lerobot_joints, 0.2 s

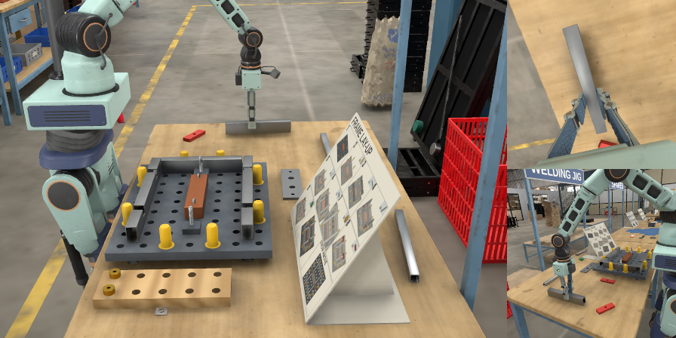R joints -50 55 -20 93 27 37 14, 463 311 866, 0 0 -100, 3 -100 0, 25. Torso joints 452. Base. Camera 465 -1492 1523, 0 91 -42, 100 -1 -2
{"j1.pos": -49.8, "j2.pos": 54.9, "j3.pos": -19.7, "j4.pos": 92.6, "j5.pos": 27.0, "j6.pos": 37.4, "j7.pos": 14.2, "grip.pos": 18, "t1.pos": 451.7, "forward.pos": 0.0, "left.pos": 0.0, "turn_left.pos": 0.0}

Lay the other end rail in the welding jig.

{"j1.pos": -50.7, "j2.pos": 50.6, "j3.pos": -21.1, "j4.pos": 94.1, "j5.pos": 25.5, "j6.pos": 40.2, "j7.pos": 15.0, "grip.pos": 10, "t1.pos": 452.0, "forward.pos": -0.1, "left.pos": -0.2, "turn_left.pos": 0.0}
